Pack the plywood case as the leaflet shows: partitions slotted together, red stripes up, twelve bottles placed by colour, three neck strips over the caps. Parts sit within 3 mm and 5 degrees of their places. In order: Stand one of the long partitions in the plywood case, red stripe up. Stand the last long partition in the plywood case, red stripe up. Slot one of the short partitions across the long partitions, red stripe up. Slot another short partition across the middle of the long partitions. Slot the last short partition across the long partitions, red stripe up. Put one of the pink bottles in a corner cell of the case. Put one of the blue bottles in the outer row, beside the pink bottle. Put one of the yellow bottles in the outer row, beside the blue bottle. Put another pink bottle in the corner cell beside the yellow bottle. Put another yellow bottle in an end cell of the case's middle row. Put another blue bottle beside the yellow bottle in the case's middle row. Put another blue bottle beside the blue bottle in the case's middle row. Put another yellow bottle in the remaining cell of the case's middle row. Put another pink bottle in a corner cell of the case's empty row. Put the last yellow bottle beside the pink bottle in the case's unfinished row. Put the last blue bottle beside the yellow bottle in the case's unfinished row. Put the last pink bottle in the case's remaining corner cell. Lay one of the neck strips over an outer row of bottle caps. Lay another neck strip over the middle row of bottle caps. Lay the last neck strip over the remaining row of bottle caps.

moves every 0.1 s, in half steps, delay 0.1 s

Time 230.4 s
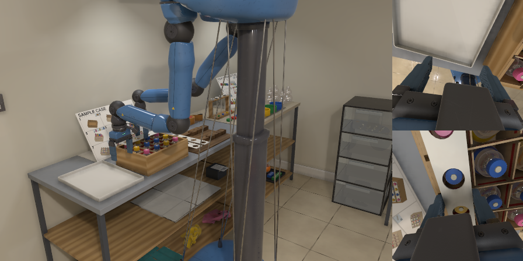C519 R416659688499600500579501439056e493585670 L405655611500600501554500584094e476603574

R500520500
R502516499501500502500
R500508500
hold
R500500500
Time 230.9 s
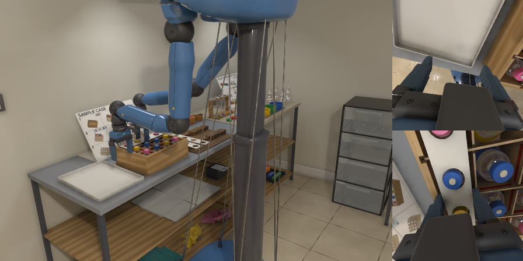C519 R417663688498600501580503440056e494585670 L405655611500600501554500584094e476603574

hold
hold
R501500502500500500508
hold
R500500500
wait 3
R501488502
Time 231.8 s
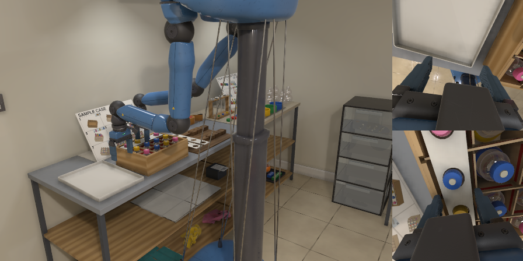C519 R417663688498600501580503440064e493585670 L405655611500600501554500584094e476603574

R505468503
R525460519500498500504
R551468542500494500500
R558480548500486500500
R547490537502474499500
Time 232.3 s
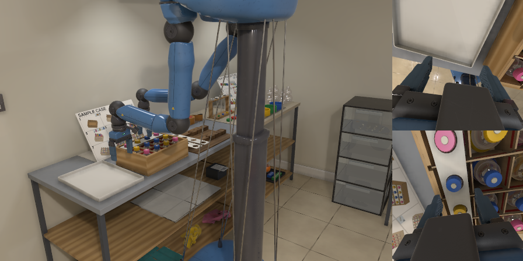C519 R424656694497600501582503443064e503591671 L405655611500600501554500584094e476603574

R535498528502466499500
R533500525500462497500
R535498528500462497500
R539498530500462497500
R542496533500464500500
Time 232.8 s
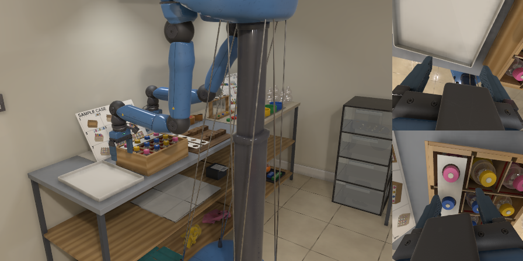C519 R433655702498600501595502470068e509594672 L405655611500600501554500584094e476603574

R544498537500464500500
R547500537500462497500
R549500540500464497500
R549498543502464499500
R552500543502462499500
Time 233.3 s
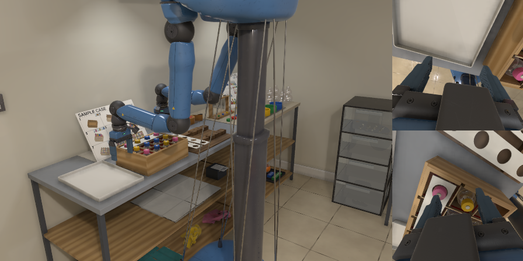C519 R446654712498600500600502505068e517597674 L406655611500600501554500584094e476603574

R553500542502462499500
R553500542499464498500
R551500542499464498500
R544502537502464499500
R539506530502462499500
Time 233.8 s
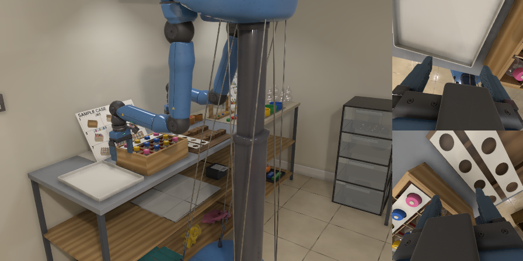C519 R461655725499600500590501543068e525599675 L406655611500600501554500584094e476603574

R535508528502462499500
R530508525502464499500
R527508522500464497500
R530514525500468497500
R539526533502476499500
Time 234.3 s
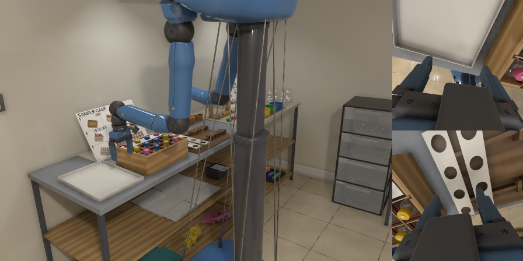C519 R470657732500600500569500572068e528599677 L405655611500600501554500584094e476603574

R544548537500484500500
R543572535
R531578526
R516566513
R505542503
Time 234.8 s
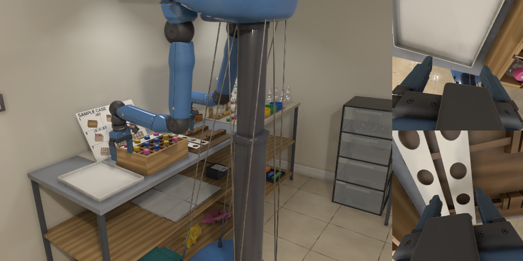C519 R480674741500600499562500579068e529599680 L406655611500600501554500584094e476603574

R502516499
hold
hold
R500500500
hold
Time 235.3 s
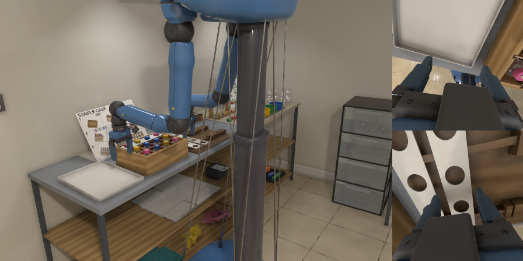C519 R481677741500600500562500579068e529599680 L405655611500600501554500584094e476603574

R500500500
R500508500
R501520502
R501524502
R501518502
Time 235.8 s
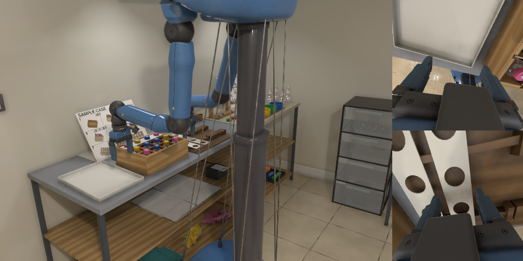C519 R481681741500600500562500578068e528598681 L405655611500600501554500584094e476603574

R500508500
R500502500
R502500499500500500486
R500500500
hold
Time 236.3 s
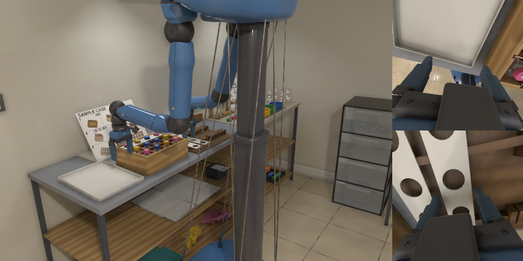C519 R481682741500600500562500578068e528598682 L405655611500600501554500584094e476603574

hold
hold
hold
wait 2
R502476499
R499450496
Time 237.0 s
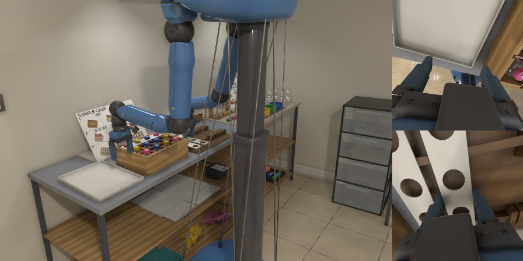C519 R481682741500600500562500578056e527598682 L405655611500600501554500584094e476603574

R488428484
R475414469
R466422453500504500500
R458442444500510500500
R463466453500520500500
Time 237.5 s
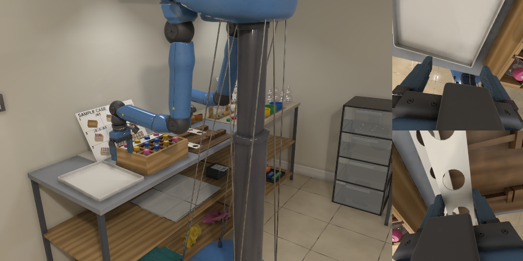C519 R475662733500600501564500577056e530600676 L406655611500600501554500584094e476603574

R474482467500532500500
R479490473497536500500
R479490471497536500500
R477490467500538500500
R474492464500538500500
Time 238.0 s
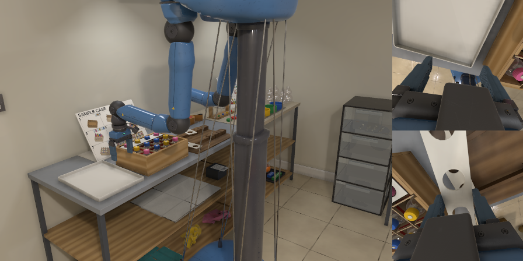C519 R467657723500600500586499550056e529600672 L405655611500600500554500584094e476603574

R472494461498536501500
R468494459498536501500
R465496456500536500500
R464498454500536500500
R463498450500538500500
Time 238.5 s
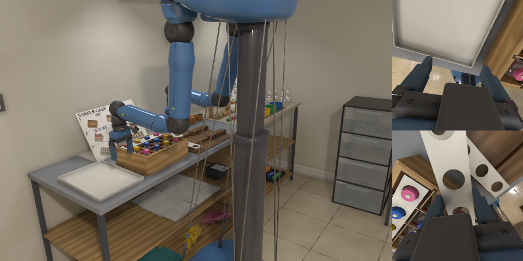C519 R458656711501600500598499517056e526600670 L405655611500600501554500584094e476603574

R461498447498538501500
R459498448498536501500
R460498450500536500500
R464500454500538500500
R469500458498538501500
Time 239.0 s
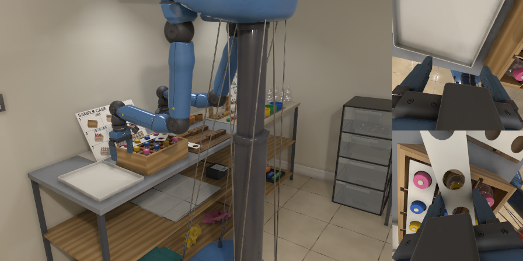C519 R447656697501600500598499481056e521599668 L405655611500600501554500584094e476603574

R473500465498536501500
R475500469500536500500
R479500471500536500500
R481500472498536501500
R472502464498530501500
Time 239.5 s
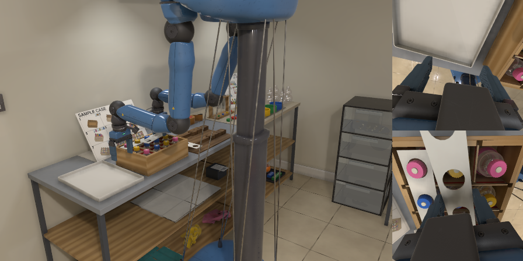C519 R441656689501600500587499451056e517598666 L405655611500600501554500584094e476603574

R463502453501522502500
R464506452
R471508460500502500500
R483506478
R494502492498500501500
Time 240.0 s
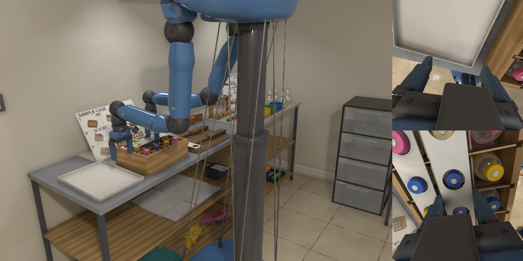C519 R432658677500600500580500440056e510596664 L405655611500600501554500584094e476603574

hold
hold
R501498502
hold
hold
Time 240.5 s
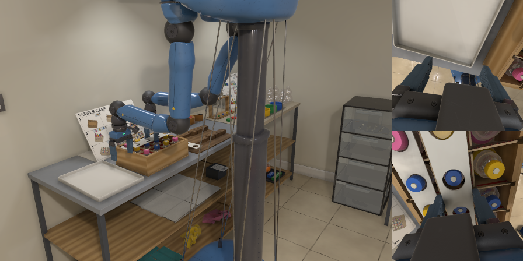C519 R432658677500600499580500440056e511596664 L405655611500600501554500584094e476603574

R500498500
hold
hold
hold
R500506500
R499514498
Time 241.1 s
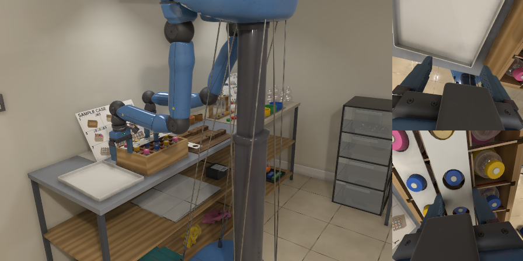C519 R432658677500600499580500440056e511596664 L405655611500600501554500584094e476603574

R499520498
R500524500
R500522500
R500514500
R500506500
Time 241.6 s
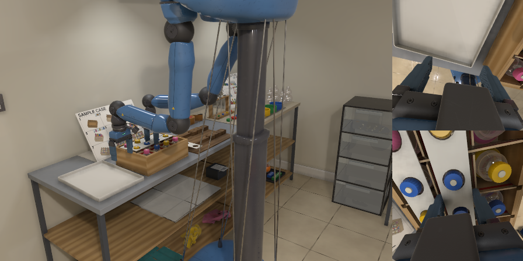C519 R432664677500600499580500440056e510595664 L405655611500600501554500584094e476603574

hold
hold
R502500499500500500508
hold
hold
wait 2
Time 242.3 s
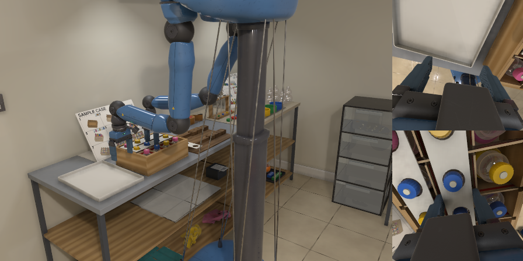C519 R432664677500600499580500440062e510596664 L405655611500600501554500584094e476603574

hold
R501496502
R502476503
R507460509500500500504
R524462530500496500500
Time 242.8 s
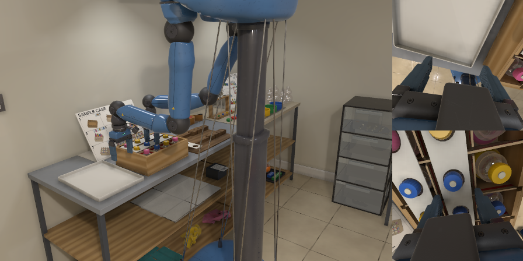C519 R432661678500600500580500440068e511596664 L405655611500600501554500584094e476603574

R538472549500490500500
R536484546500478500500
R525494531502468499500
R517496525502464499500
R517496525500464500500
